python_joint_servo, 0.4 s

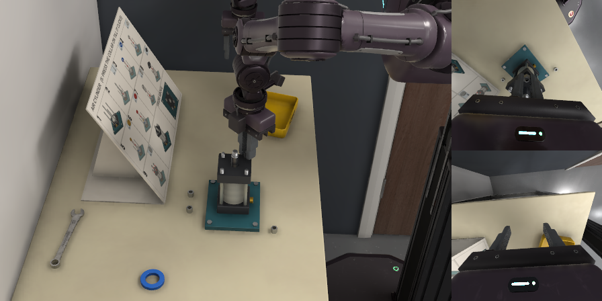R joints 98 62 -124 103 -63 -2 -140, 435 -327 946, 0 0 -100, -100 0 0, 69. L joints 112 29 -130 115 -56 6 -145, 413 132 997, 0 0 -100, -70 71 0, 12. Torso joints 850. Base. Camera 424 1305 1995, 2 -76 -65, -100 -4 2
right.servo_j([1.713, 1.076, -2.163, 1.803, -1.094, -0.041, -2.447])
right.gripper.move(0.069)
left.servo_j([1.952, 0.513, -2.276, 2.001, -0.978, 0.097, -2.535])
left.gripper.move(0.012)
torso.move(0.850)
base.move(0.000, 0.000, 0.000)

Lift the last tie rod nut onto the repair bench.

right.servo_j([1.712, 1.075, -2.163, 1.802, -1.094, -0.041, -2.447])
left.servo_j([1.912, 0.534, -2.228, 1.991, -1.022, 0.080, -2.227])
left.gripper.move(0.000)
